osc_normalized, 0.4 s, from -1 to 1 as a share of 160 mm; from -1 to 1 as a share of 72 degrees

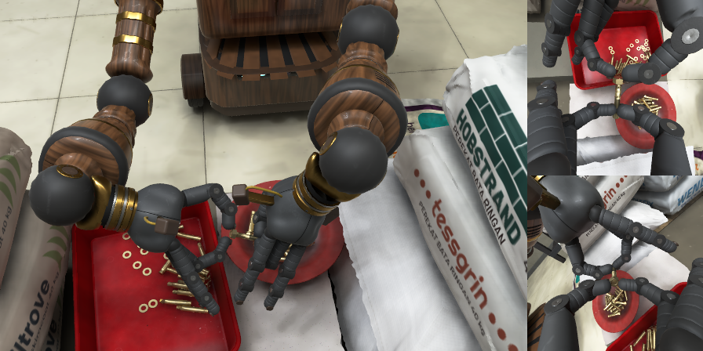R 691 -129 365, 4 88 -47, 78 -32 -53, 9, tips 0 -14 129, 23 103 129, 0 12 131, -23 103 129. L 693 -95 342, -14 -47 -87, -99 11 10, 0, tips 0 11 128, 23 -88 141, 0 -6 129, -23 -88 141. Camera 1101 -125 992, -63 6 -77, 11 99 -1

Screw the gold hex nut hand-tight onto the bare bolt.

[-0.005, -0.001, -0.005, 0.007, 0.181, -0.095, 1.00, 0.000, 0.012, -0.014, 0.000, -0.035, 0.031, 0.000, -0.036, -0.022, 0.000, -0.035, 0.027, 0.000, 0.000, 0.000, 0.000, 0.000, 0.000, 1.00, 0.000, 0.000, 0.000, 0.000, 0.000, 0.000, 0.000, 0.000, 0.000, 0.000, 0.000, 0.000]
